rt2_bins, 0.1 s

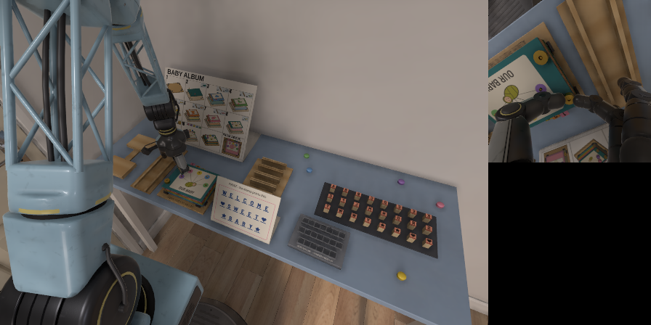R 563 198 844, 2 2 -100, 61 79 3, 11, tips 0 -19 157, 30 94 177, 0 16 159, -30 94 177. Base. Camera 51 -281 1540, 63 26 -73, 34 -94 -4

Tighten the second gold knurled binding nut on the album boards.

0 128 128 128 127 128 105 255 128 128 128 128 128 128 128 128 128 128 128 128 128 128 128
